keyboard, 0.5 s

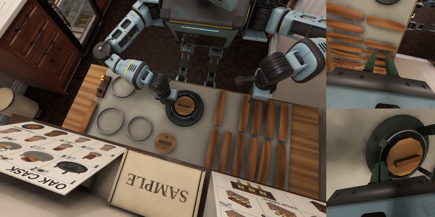R -50 878 365, 21 98 -4, 94 -21 -26, 2. L 286 696 301, 0 100 0, 28 0 96, 28. Base. Camera 929, -10 93 35, 99 11 0

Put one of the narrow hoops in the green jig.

R> a1 z15
